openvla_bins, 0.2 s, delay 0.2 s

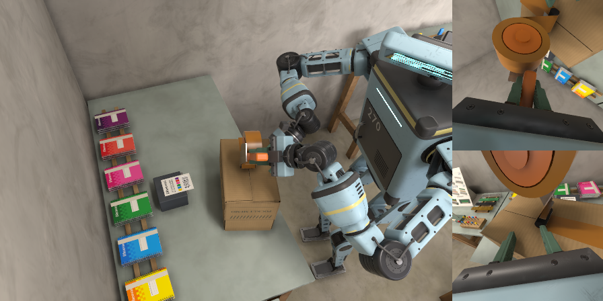R 140 48 1185, -69 72 4, -63 -63 45, 50. L 83 18 1008, -76 2 65, 3 100 0, 22. Base. Camera 1211, 3 -61 -79

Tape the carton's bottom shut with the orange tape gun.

128 128 128 128 128 128 116 130 149 114 133 128 128 0 128 128 128
